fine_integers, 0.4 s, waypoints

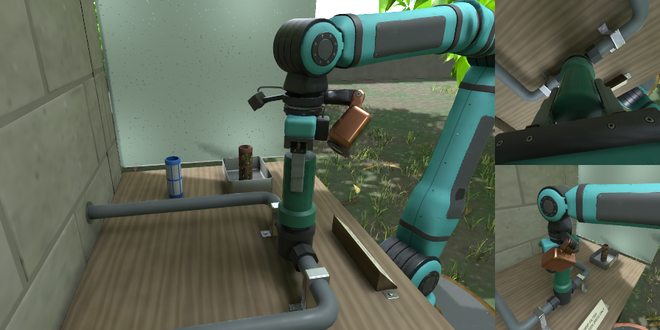R 432 39 198, 0 0 -100, -56 -83 0, 55. Camera 718 520 452, -33 -86 -38, -93 36 0
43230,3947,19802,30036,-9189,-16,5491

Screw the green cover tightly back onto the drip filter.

43160,4021,19687,26475,-16902,-34,4499
